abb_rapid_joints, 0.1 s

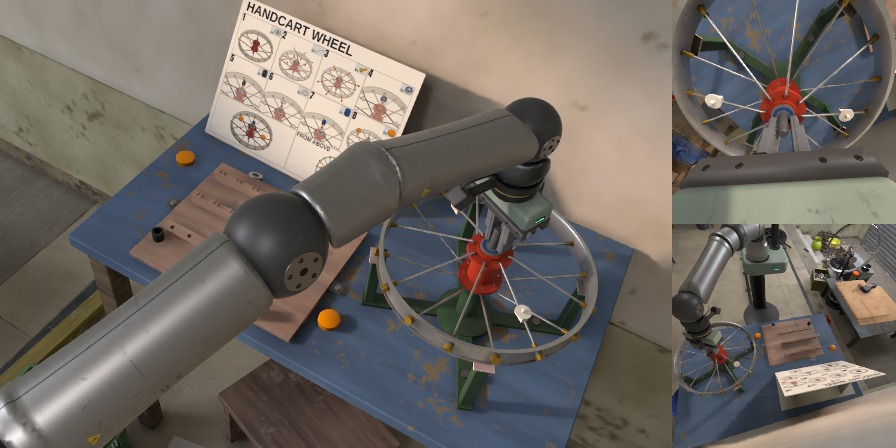R joints 19 66 -12 33 11 73 4, 736 -294 187, 12 -7 -99, 50 87 0, 17. Torso joints 547. Camera 37 -334 916, 61 26 -75, 48 -87 9
MoveAbsJ [19.3,66.4,-12.0,33.0,10.6,73.1,4.3], vmax, fine, tool0;
g_MoveTo 17.3;
Set_torso [546.7];

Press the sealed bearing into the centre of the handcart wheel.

MoveAbsJ [19.4,66.3,-11.9,33.0,10.6,73.4,4.3], vmax, fine, tool0;
